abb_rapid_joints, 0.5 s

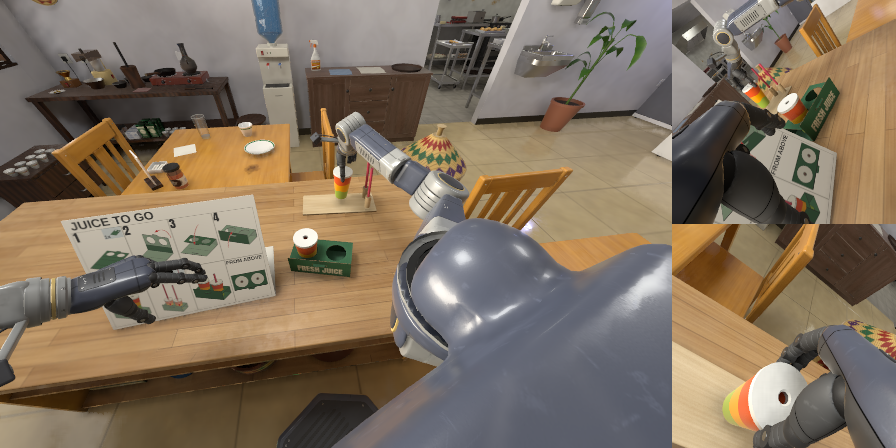R joints 59 79 -71 52 50 -66 33, 609 -568 156, 0 0 -100, 76 -65 0, 62, tips 15 2 126, 23 78 125, 6 80 125, -10 41 57, -21 40 52. L joints 34 55 -51 91 96 -86 -48, 454 35 213, -2 -34 -94, 4 94 -34, 96, tips 15 12 123, 23 -105 124, 6 -106 126, -10 -40 66, -22 -39 59. Torso joints 563. Base. Head -43 46. Camera 94 -57 625, 51 -47 -72, -68 -73 0
T_ROB_R: MoveAbsJ [59.0,78.8,-70.8,52.1,49.7,-65.9,33.4], vmax, fine, tool0;
T_ROB_R: g_MoveTo 62.4;
T_ROB_R: Set_thumb [15.0,1.6,125.8];
T_ROB_R: Set_index [23.4,78.4,125.1];
T_ROB_R: Set_middle [6.1,79.6,125.3];
T_ROB_R: Set_ring [-9.5,41.1,56.9];
T_ROB_R: Set_little [-21.3,40.0,52.1];
T_ROB_L: MoveAbsJ [34.0,55.1,-50.8,90.6,95.7,-86.3,-48.5], vmax, fine, tool0;
T_ROB_L: g_MoveTo 96.0;
T_ROB_L: Set_thumb [14.8,12.3,122.8];
T_ROB_L: Set_index [23.4,-105.4,124.4];
T_ROB_L: Set_middle [6.3,-106.3,125.7];
T_ROB_L: Set_ring [-9.9,-40.4,66.3];
T_ROB_L: Set_little [-21.6,-39.4,59.3];
Set_torso [562.7];
Set_base [0.0,0.0,0.0];
Set_head [-43.0,45.9];

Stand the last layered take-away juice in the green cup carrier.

T_ROB_R: MoveAbsJ [60.2,79.6,-71.1,55.2,50.1,-67.9,34.7], vmax, fine, tool0;
T_ROB_R: g_MoveTo 48.0;
T_ROB_R: Set_thumb [15.2,23.9,126.2];
T_ROB_R: Set_index [22.3,67.5,123.6];
T_ROB_R: Set_middle [6.0,66.3,122.3];
T_ROB_R: Set_ring [-10.2,43.7,55.5];
T_ROB_R: Set_little [-21.6,41.8,50.5];
T_ROB_L: MoveAbsJ [34.1,54.9,-50.9,90.8,95.7,-86.4,-48.5], vmax, fine, tool0;
T_ROB_L: Set_thumb [14.9,11.5,123.6];
T_ROB_L: Set_index [23.4,-105.1,124.4];
T_ROB_L: Set_middle [6.2,-106.1,125.6];
T_ROB_L: Set_ring [-10.0,-39.8,65.6];
T_ROB_L: Set_little [-21.1,-39.4,58.4];
Set_base [0.1,0.0,0.0];
Set_head [-42.8,45.9];
